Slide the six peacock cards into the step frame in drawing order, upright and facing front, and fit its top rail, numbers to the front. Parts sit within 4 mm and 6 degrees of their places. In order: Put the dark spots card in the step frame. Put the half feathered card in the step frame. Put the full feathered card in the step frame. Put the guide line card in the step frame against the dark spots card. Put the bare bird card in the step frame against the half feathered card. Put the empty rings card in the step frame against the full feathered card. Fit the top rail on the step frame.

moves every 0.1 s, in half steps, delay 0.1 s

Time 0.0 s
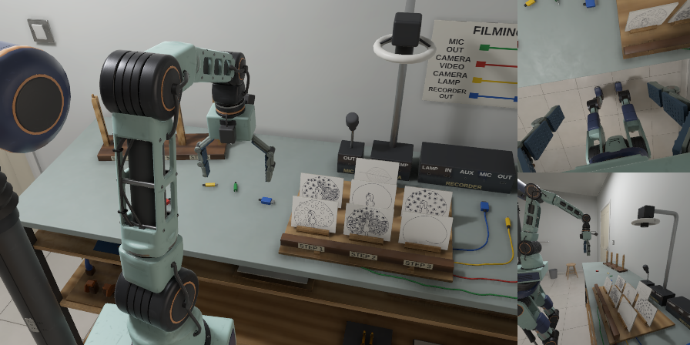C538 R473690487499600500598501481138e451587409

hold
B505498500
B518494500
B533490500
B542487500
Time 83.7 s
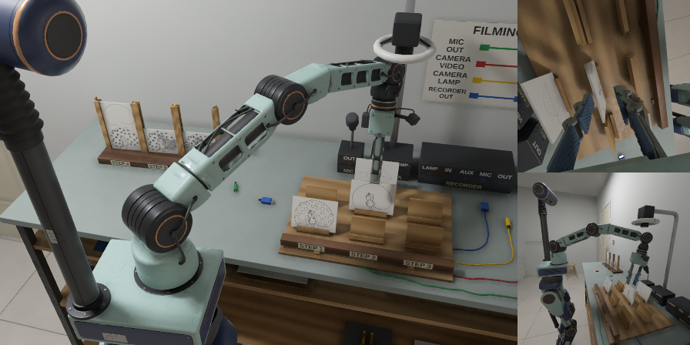C538 R565724527492596475473474407039e501642491

hold
R500516500
R498532500502500500497
R498540500
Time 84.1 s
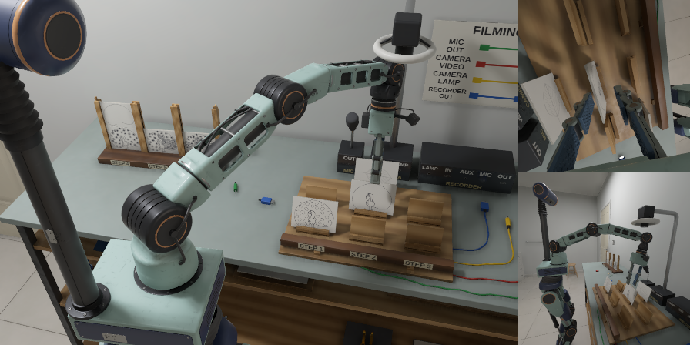C538 R565724527493597475473474407039e501642491

R498540500500500500494
R498538500
R500532500
R502516500
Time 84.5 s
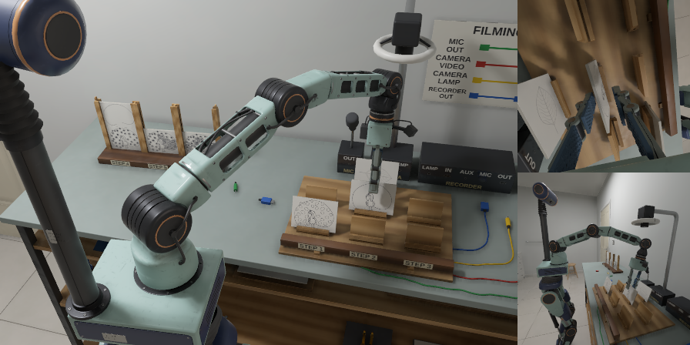C538 R564732527492597475473474407033e501645492

R500506500
hold
R500500502502500500466
hold
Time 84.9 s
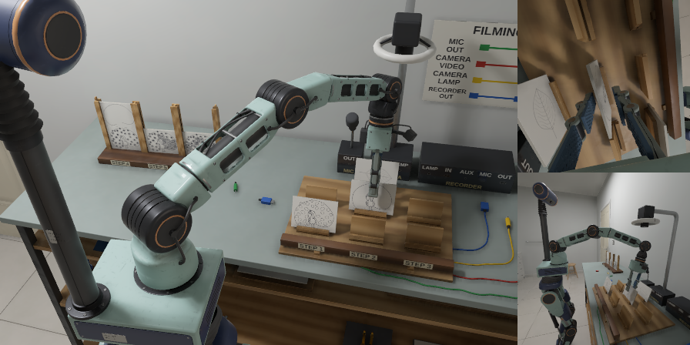C538 R564736527492597475473474407033e502646492

R500500500500500500500
hold
R500500500
hold
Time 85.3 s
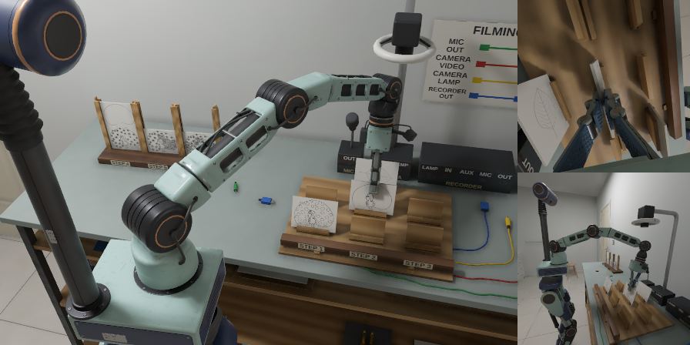C538 R564736527493597476473475407004e502645492

hold
hold
hold
hold
R500486502
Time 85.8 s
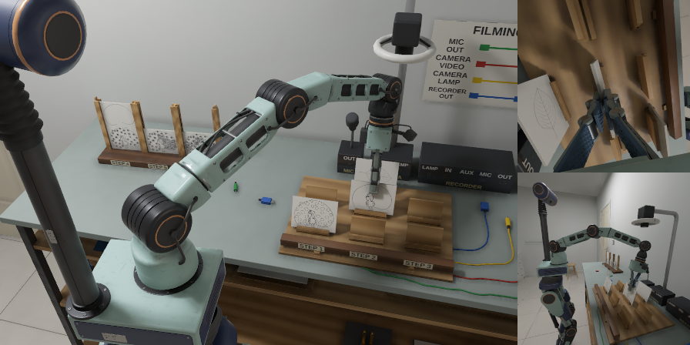C538 R564736527493597476473475407003e502645492

R501474506
R496474504
R490478501498498500500
R476476496496496500500
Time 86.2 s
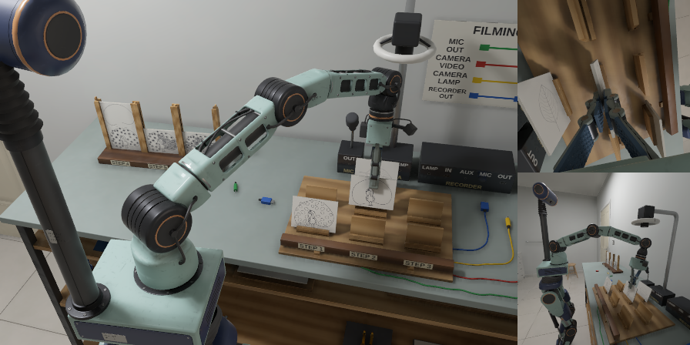C538 R564731528493597476473475407003e501644492

R457470492492496501500
R439462495492496499500e462436499
R430458506492494499500
R422458525494494499500
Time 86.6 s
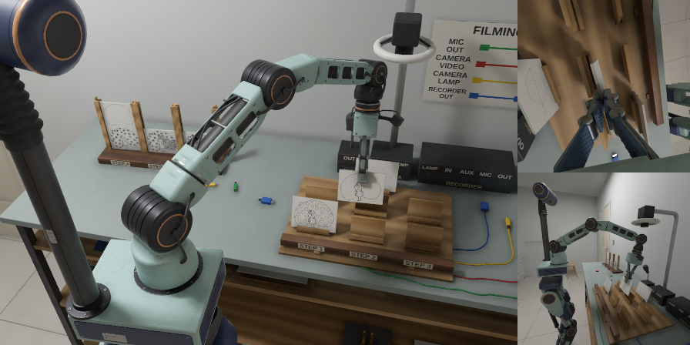C538 R554724527494596471476470407003e495633492

R413458544496498498500
R412458552496498498500
R414460554
R414462556500500500500
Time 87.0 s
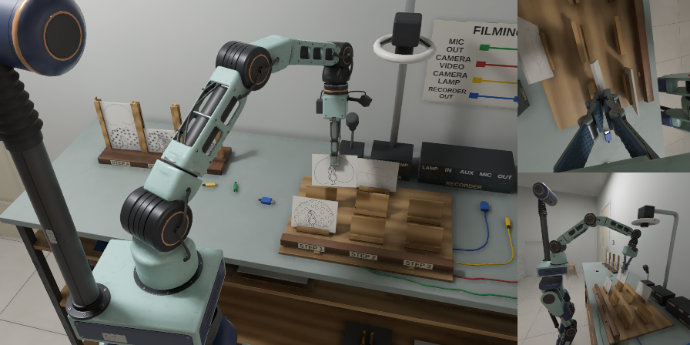C538 R535715536497595468478468408003e483623495

R416462555502500500500
R417460557504498500500
R417460559506498501500
R417462557506500501500
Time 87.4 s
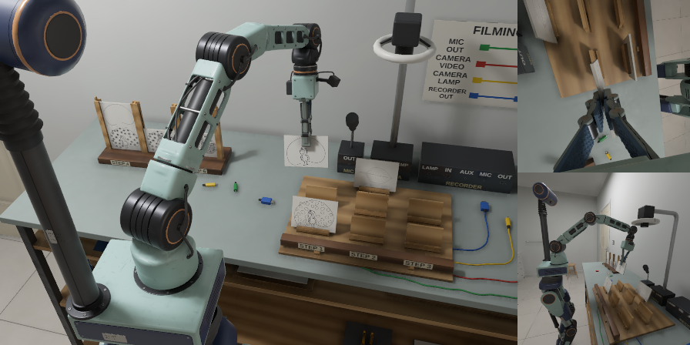C538 R516706549498595470479470407003e473618497

R414462556506500501500
R412462552508500499500
R412460550508500499500
R412460548508502501500
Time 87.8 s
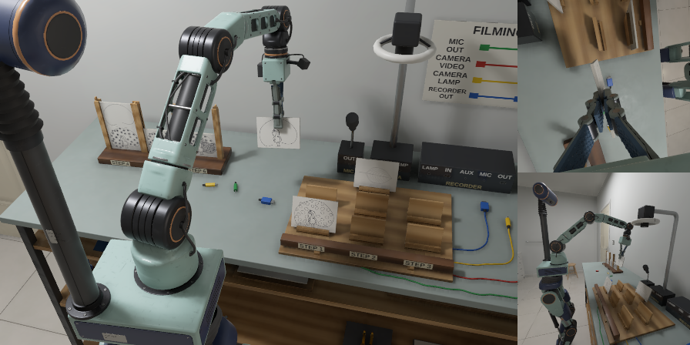C538 R497697561499597475479475405003e464615499

R412462548508502501500
R410464546510502499500e470488499
R408464548510502499500
R408466550512500501500
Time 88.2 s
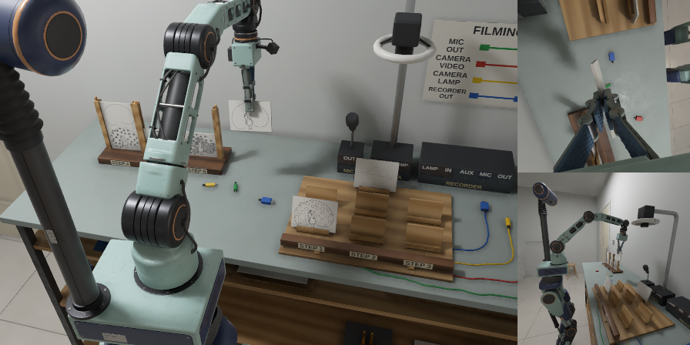C538 R480690570499598480478480404003e456612499

R408472552512500501500
R408474554514500499500
R411478558514500499500
R420480555514500501500
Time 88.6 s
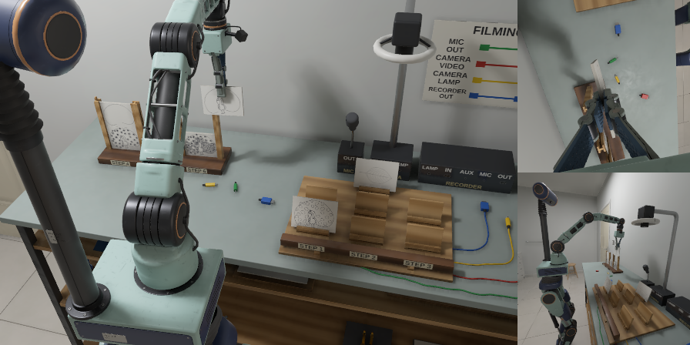C538 R460683581499599489478489403003e448612502

R430484550512500501500
R445486541510500501500
R457490534508500499500
R477496518506500499500
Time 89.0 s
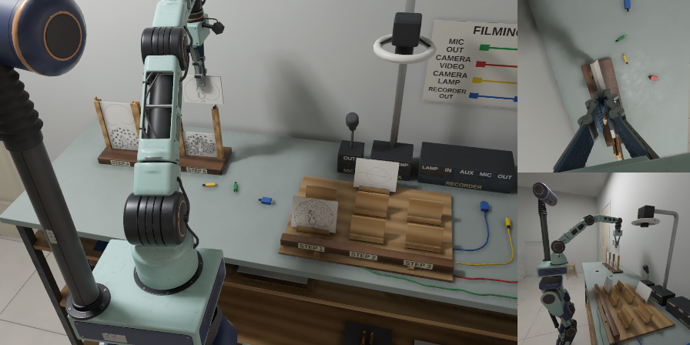C538 R443679593500600498477498403003e441617506

R493498507
hold
hold
hold
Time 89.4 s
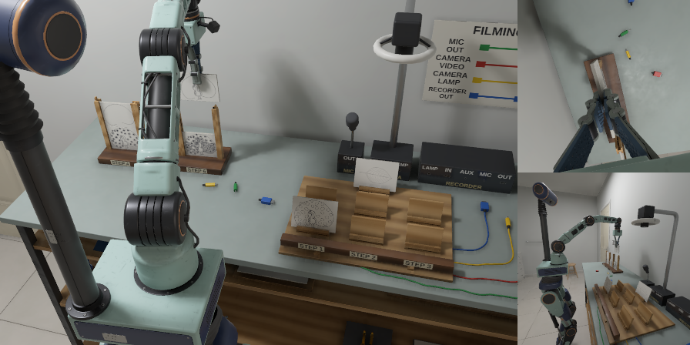C538 R442679595500600500477500403003e440617507

B500504500
B501509500
B502515500
B502521500
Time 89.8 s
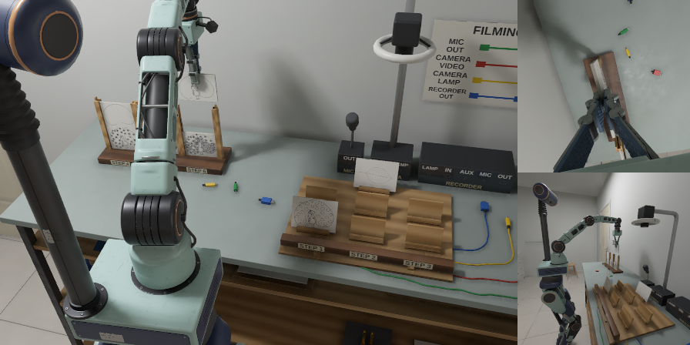C538 R439679595500600500477500403003e438617507

B503526500
B503530500
B503533500
B503534500
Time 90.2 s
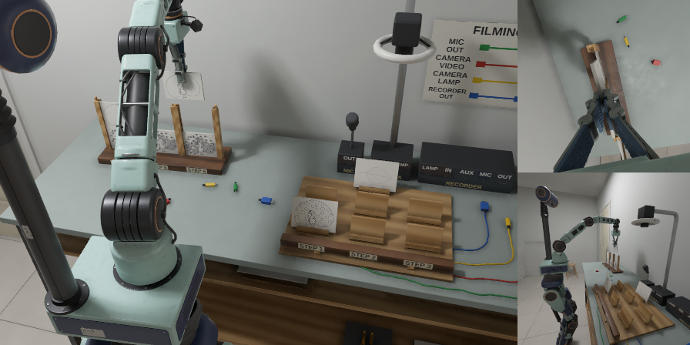C538 R430679598500600500477500403003e428617510

B504534499
B504534499
B504532500
B503528500
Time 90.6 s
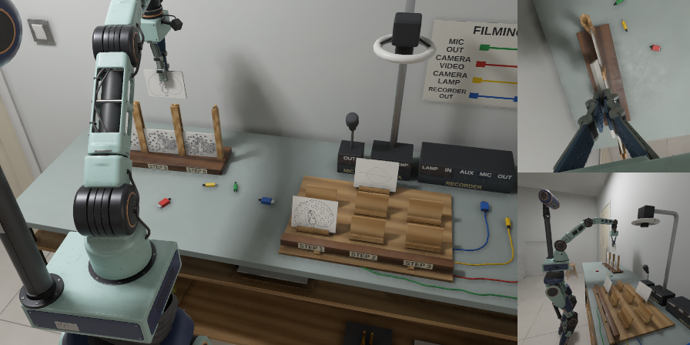C538 R413679603500600500477500403003e413617515

B502524500
B502519500
B501514500
B501508500
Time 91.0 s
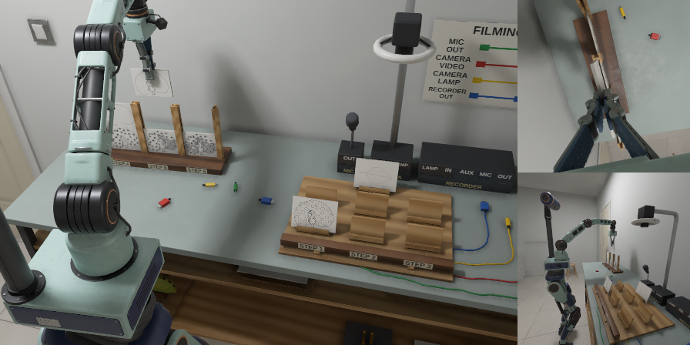C538 R404679606500600500477500403003e403617518

hold
hold
hold
hold
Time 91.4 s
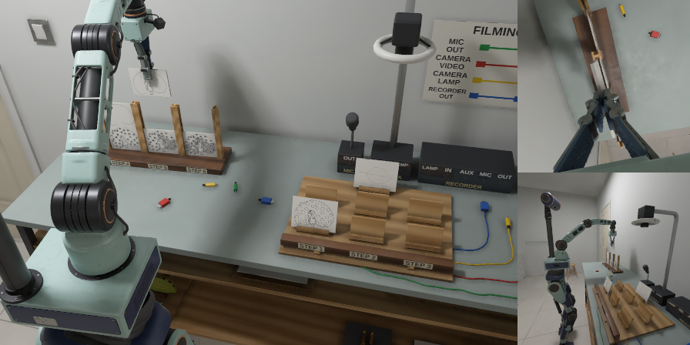C538 R403679607500600500477500403003e401617519

hold
R500516500
R502532500
R502538500
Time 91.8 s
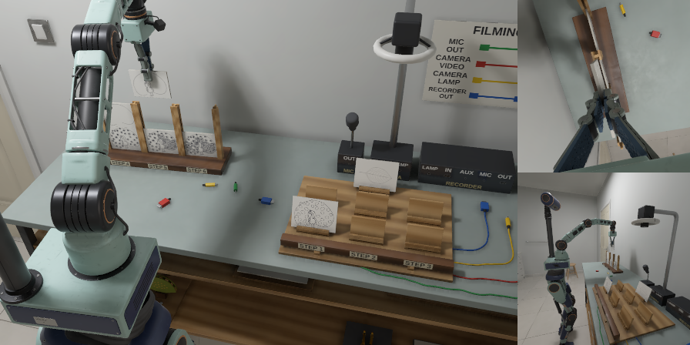C538 R403681606500600500477500403003e401617519

R500532500
R500530500
R500534500
R500552498
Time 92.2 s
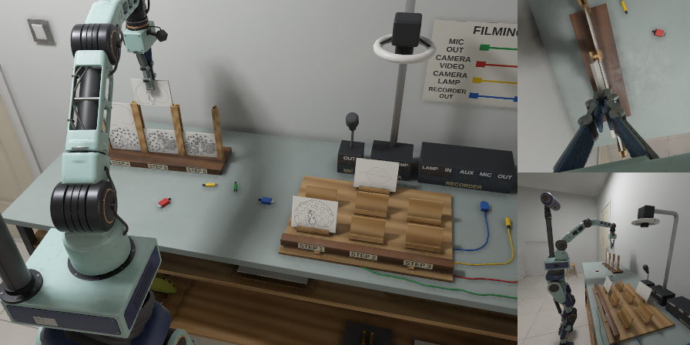C538 R403688607500600500477500403003e401617518

R500572500
R500582500
R500576500
R500556500
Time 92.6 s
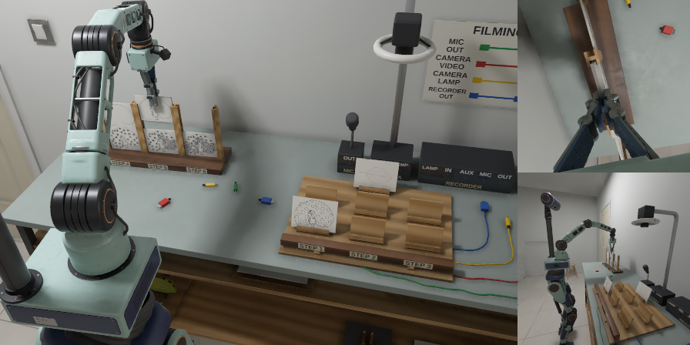C538 R403704606500600500477500403003e401618519

R500534500
R500516500
R500504500
hold
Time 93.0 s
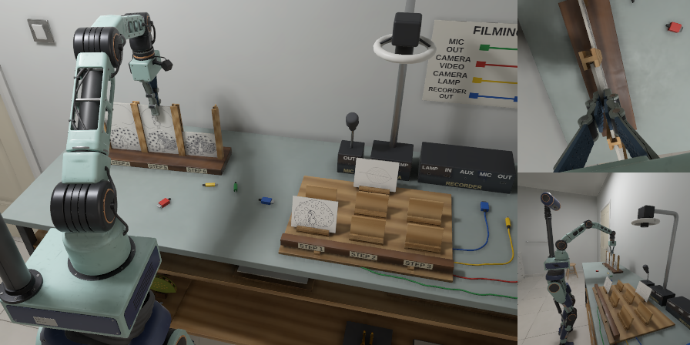C538 R403711606500600500477500403003e401620521

hold
R500502500500500500510
hold
hold
hold
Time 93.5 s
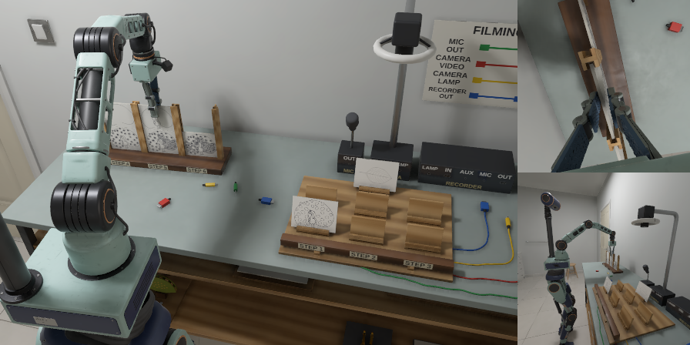C538 R403711606500600500477500403016e401620521

R500480500500500500511
R500448500
R511432491500500500508
R534440475498500500500
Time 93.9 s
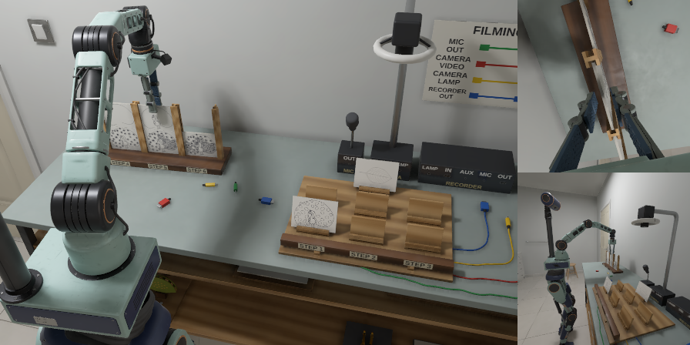C538 R403704606500600500477500403029e401619520

R559466459494500501500
R576494445492502503500
R585512438492502503500
R587516436494500501500
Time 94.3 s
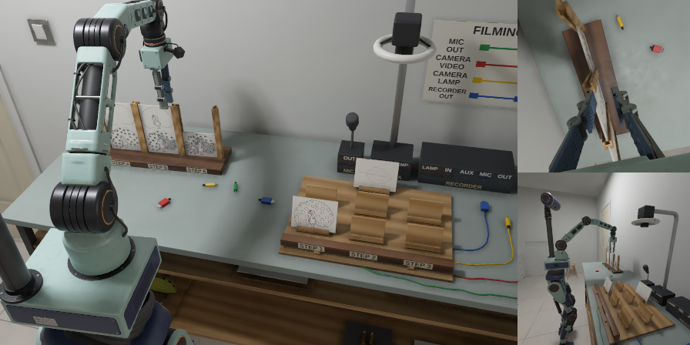C538 R417698597499600497476496403030e405612514

R585516436494500501500
R585518436492502503500
R585518436492502503500
R585516438492500501500e538492479
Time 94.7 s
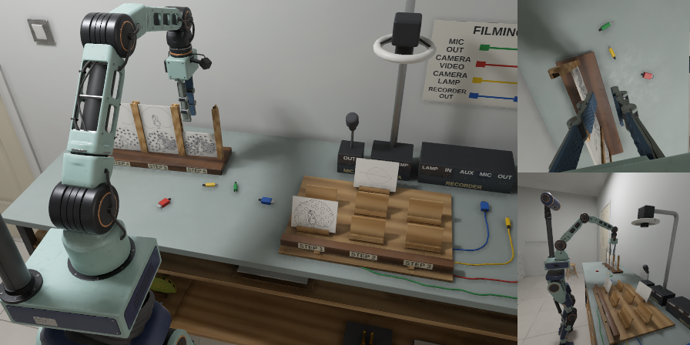C538 R435702583497600492476492403030e413607507

R587516436492500501500
R587518436492502501500
R585516438494502501500
R587516436492502501500
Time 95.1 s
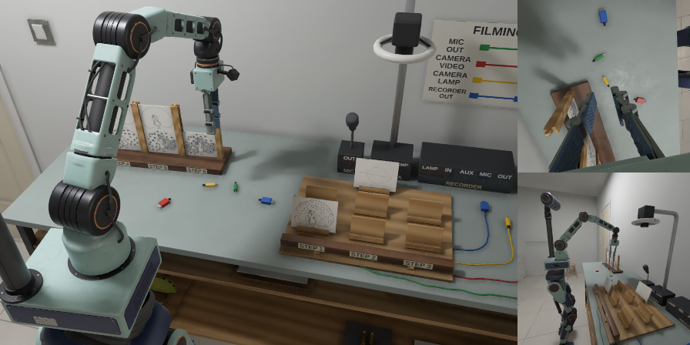C538 R454706569496599487475487404030e421606503

R585516436492500501500
R587518436492500501500
R585516438494502501500
R585516438494502501500
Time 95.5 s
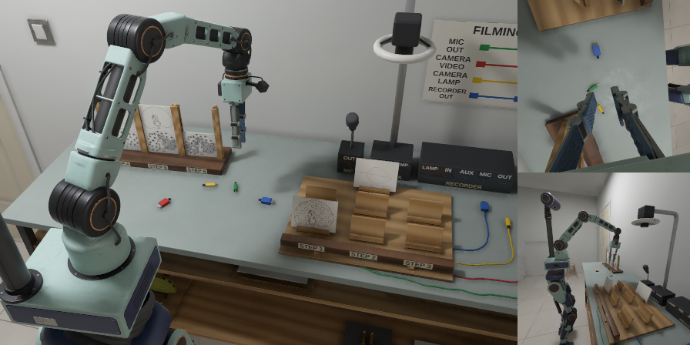C538 R473709555495598482475482405030e429607500

R585516438494502501500
R587516438494500501500
R585516436492500501500
R585516436492502501500
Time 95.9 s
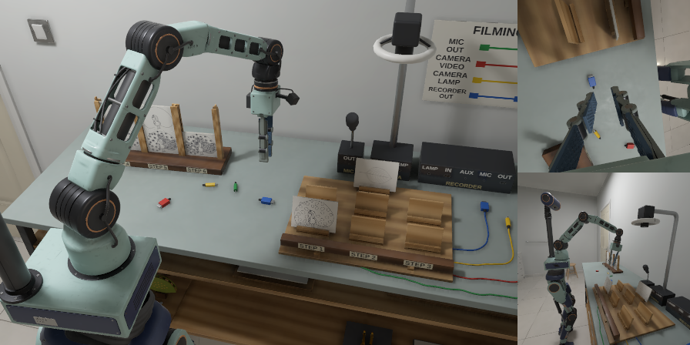C538 R492713541493597478474477406030e438611498

R585518438494502501500
R587516438494500501500e553534487
R585516438494500501500
R583518437494502501500
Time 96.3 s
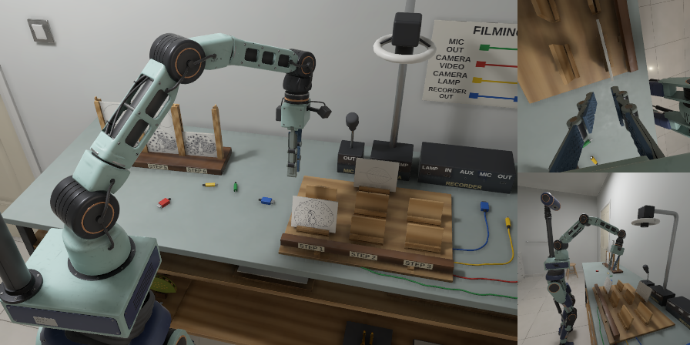C538 R509716529492596474474473407030e448618497

R566526446494502501500
R537536463
R512530481
R501514492
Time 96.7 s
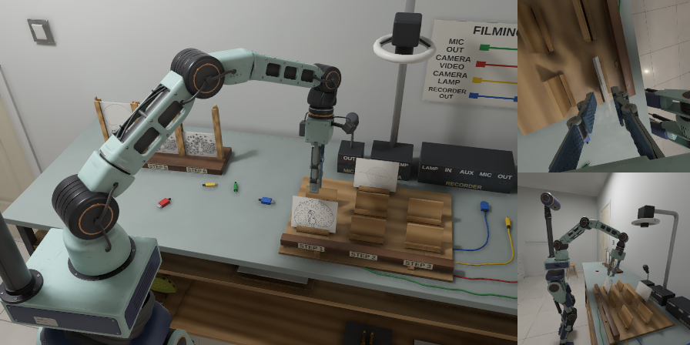C538 R523723517490595471473469409030e458626495

R502502500
hold
hold
R500516498500498500500
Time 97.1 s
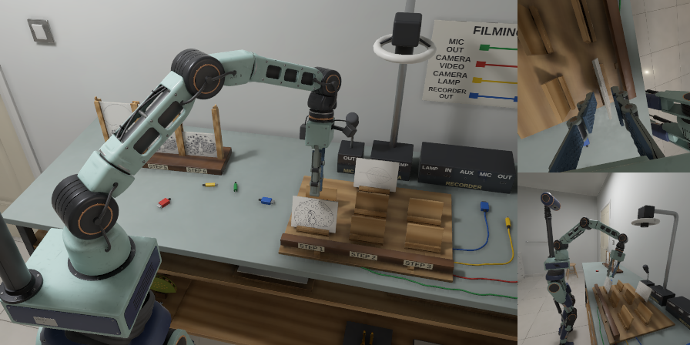C538 R523724516491595471473469409030e458626495

R501532494500498500495
R499540490
R499540488500500500490
R497538488
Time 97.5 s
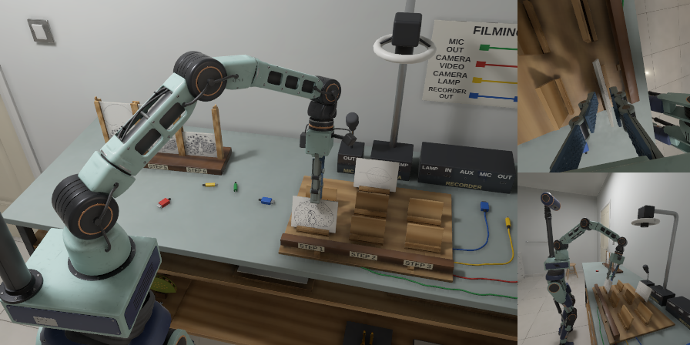C538 R523730515491595470474469409024e459628495

R497532490
R499516494
R500504498
hold
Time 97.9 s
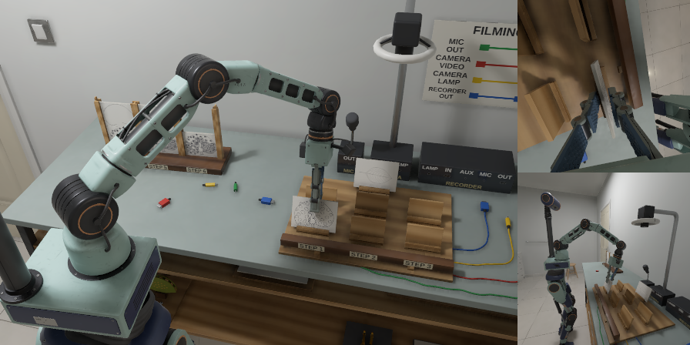C538 R523736513491595470474469409020e460629495

R500500500500500500480
hold
hold
hold
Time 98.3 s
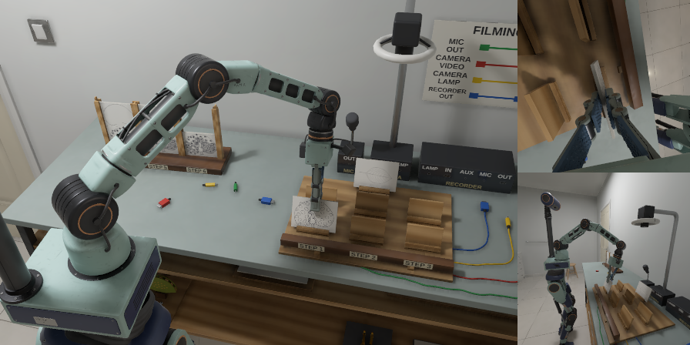C538 R523736513491595471474469409009e460629495

hold
hold
hold
hold
R500478504502500500500
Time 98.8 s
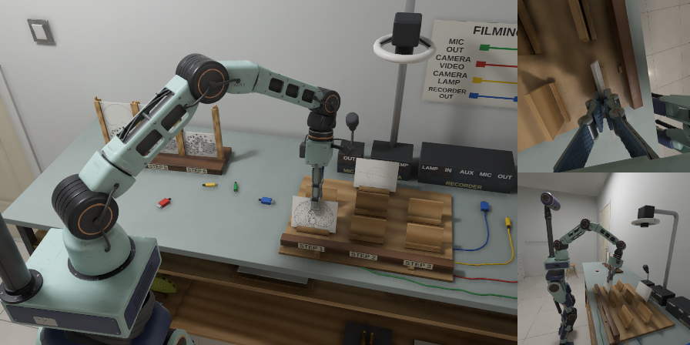C538 R523736513491595470474469409003e460629495

R501454506506500497500
R497432492518500494500
R490420477527500492500
R480410480533500491500
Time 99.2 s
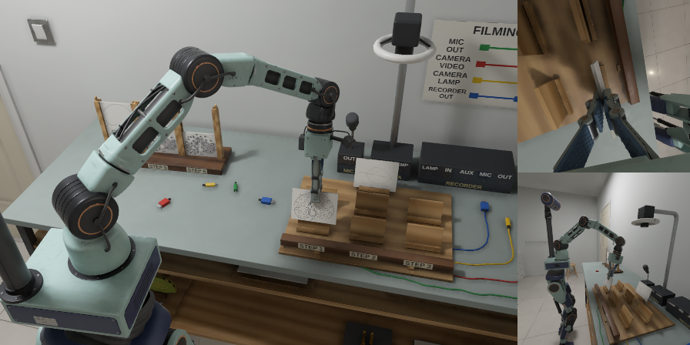C538 R522727513494597476473475407003e457622491

R466410497532500493500
R450426528522500496500
R437444556512500499500
R432460572
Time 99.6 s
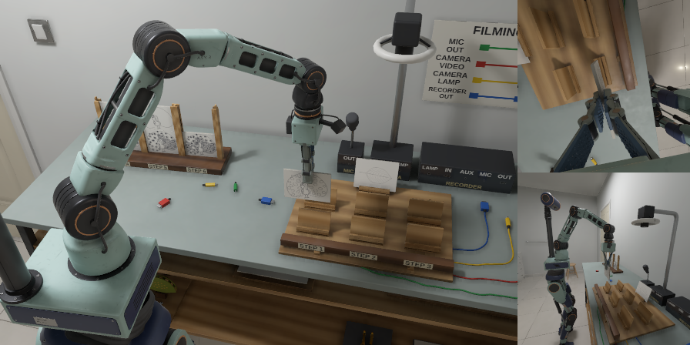C538 R517710511500600497472497404003e443603477

R430466576500498500500
R430468576e469488511
R430468576
R430468574
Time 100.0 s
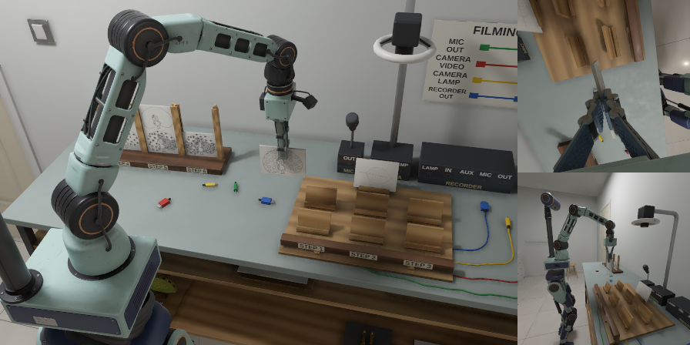C538 R500700529501600500473500404003e434598479

R428470576500498502500
R430468576
R432468576
R430468576
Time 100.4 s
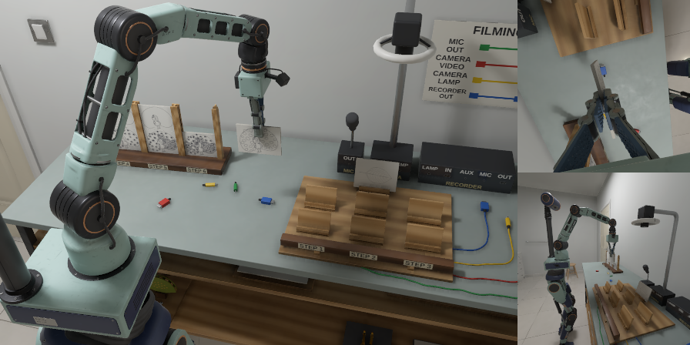C538 R485693546500600499474500403003e428597483

R428468576502498500500
R430470576
R430470576
R428474578500498502500
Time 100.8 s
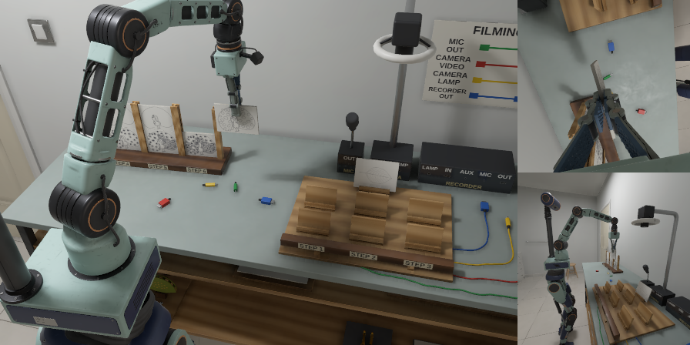C538 R469686563501600500475500403003e423598489

R428476578
R426482579
R426488579502498500500
R427492581
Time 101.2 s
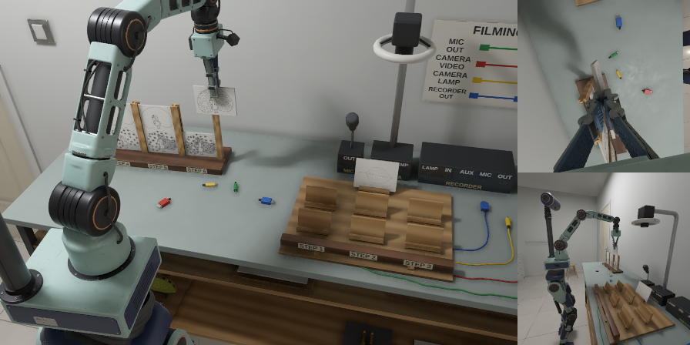C538 R453681580500600499476499403003e420603499

R430496576
R445500561
R460500544
R480500522
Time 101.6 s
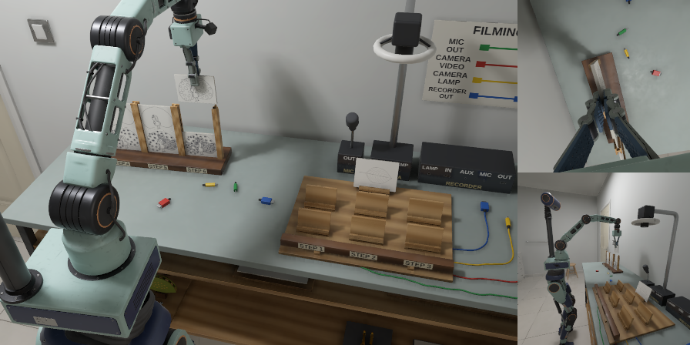C538 R440680594500600500477500403003e416611511

hold
hold
hold
R500500500500498500500
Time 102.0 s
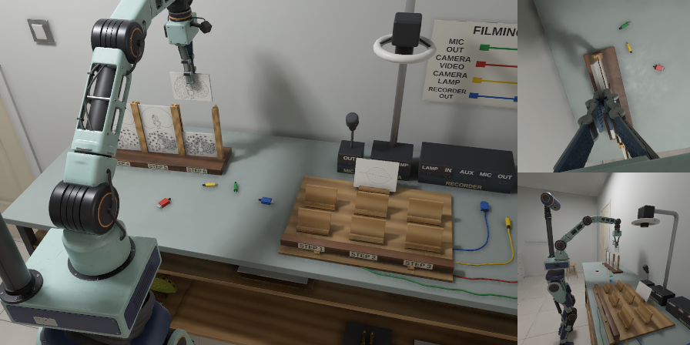C538 R436680599500600500477500403003e415613513

hold
R502508502
R502522504
R502532502498498500500
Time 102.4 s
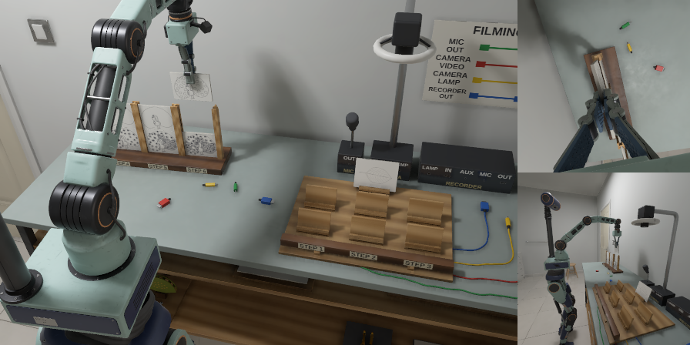C538 R436680599500600500477500403003e415613513

R502532500
R500532500
R500532500
R500544500
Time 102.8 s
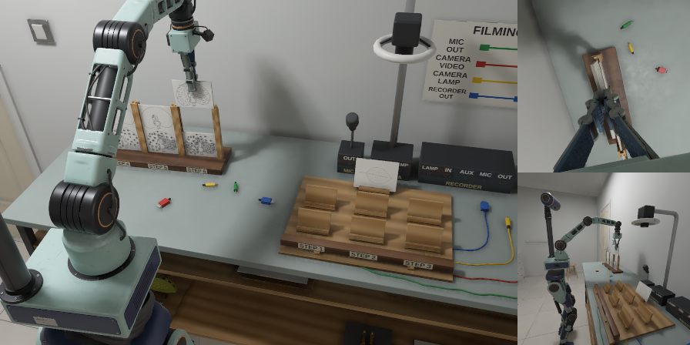C538 R436687599500600499478499402003e416614514

R500564500
R500576500e510508505
R498578502
R500564500
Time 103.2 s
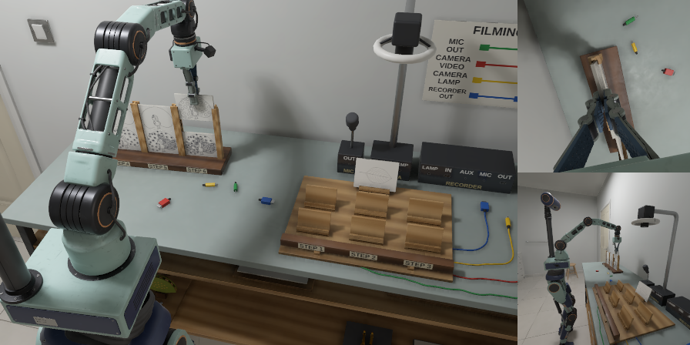C538 R436698599500600500478500402003e417615514

R500544500
R500522500
hold
hold
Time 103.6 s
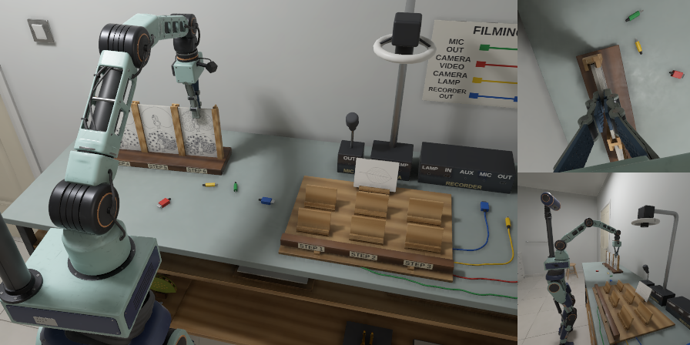C538 R436711599500600500478500402003e417618516

R500502500500500500510
hold
hold
hold
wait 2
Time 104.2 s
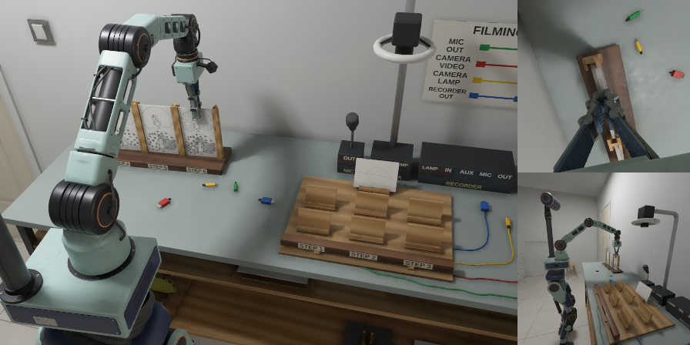C538 R436711599500600500478500402006e417618516

hold
R500500500
R500494500500500500516
R500464500
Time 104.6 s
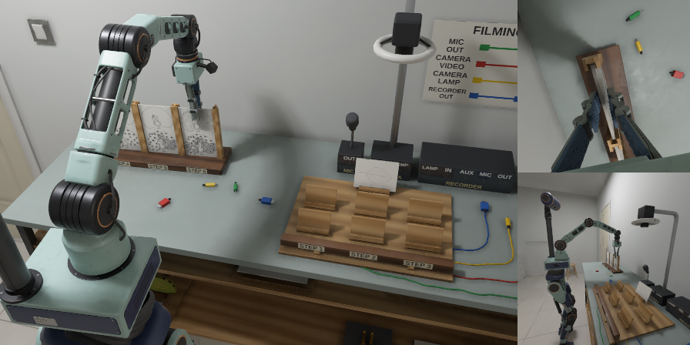C538 R436711599500600500478500402018e417618516

R504434498500500500533
R518432480
R539450459
R561476439
